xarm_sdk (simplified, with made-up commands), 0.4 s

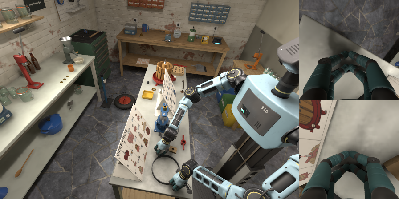R 510 -134 19, 25 4 -97, -95 -17 -25, 0, tips 19 -6 131, 19 7 131, -19 7 130, -19 -6 130. L 467 99 19, 25 6 -97, 95 18 25, 0, tips 19 5 131, 19 -8 131, -19 -7 130, -19 6 130. Base. Camera 738 396 1022, -18 -73 -66, -98 19 6
right.set_servo_cartesian([509.9, -134.1, 18.8, -165.3, -0.4, -79.8])
right.set_gripper_position(0)
right.move_thumb(18.6, -6.0, 130.6)
right.move_index(18.6, 7.1, 130.5)
right.move_middle(-18.6, 6.6, 129.9)
right.move_ring(-18.6, -6.4, 130.1)
left.set_servo_cartesian([467.2, 98.9, 18.7, 165.3, -0.5, 100.8])
left.set_gripper_position(0)
left.move_thumb(18.6, 4.9, 130.6)
left.move_index(18.6, -8.0, 130.7)
left.move_middle(-18.6, -6.6, 130.4)
left.move_ring(-18.6, 6.2, 130.3)
base.move(0.0, 0.0, 0.0)

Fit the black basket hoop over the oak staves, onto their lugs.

right.set_servo_cartesian([509.0, -124.9, 27.9, -165.2, 0.1, -79.6])
right.set_gripper_position(1)
right.move_thumb(18.6, -3.6, 130.0)
right.move_index(18.6, 3.9, 128.5)
right.move_middle(-18.6, 3.0, 128.6)
right.move_ring(-18.6, -2.6, 128.8)
left.set_servo_cartesian([468.9, 90.2, 28.7, 165.2, 0.0, 100.6])
left.move_thumb(18.6, 2.4, 129.6)
left.move_index(18.6, -4.1, 128.9)
left.move_middle(-18.6, -3.4, 128.7)
left.move_ring(-18.6, 3.4, 128.7)
base.move(0.0, 0.1, 0.0)
